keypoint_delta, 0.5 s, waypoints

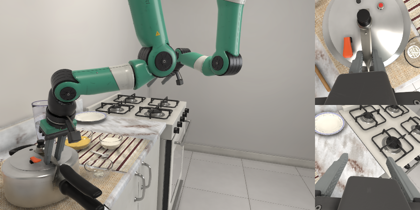R 3 202 1179, -43 62 65, 80 -7 60, 80. L -285 329 605, -31 91 26, 64 0 77, 19. Base. Camera 1353, 1 26 97, 100 -4 0

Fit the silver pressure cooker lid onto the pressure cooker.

R500499500 L498497500490501485514501513 B500500500
